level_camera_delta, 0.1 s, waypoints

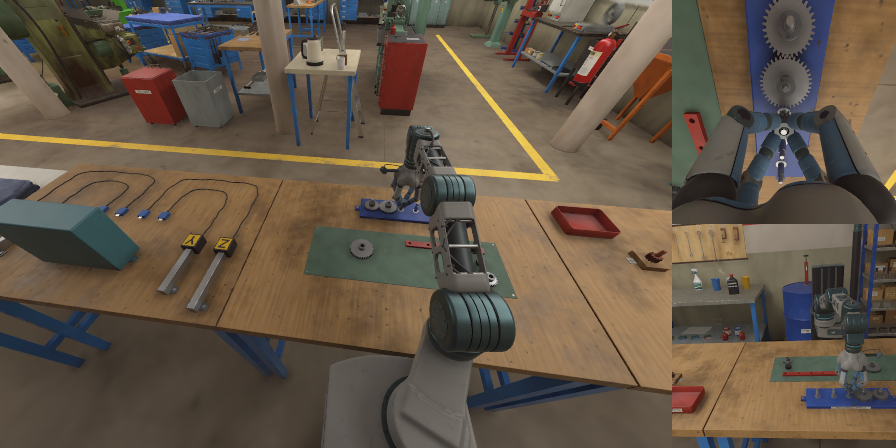R 268 626 705, 2 100 0, 76 -1 65, 19, tips 0 -19 156, 19 0 156, 0 19 157, -19 0 157. Base. Camera 697, 0 74 68, 100 0 0

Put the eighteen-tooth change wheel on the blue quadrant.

R500517500500501500486t500517491i473500484m500472483r529500483
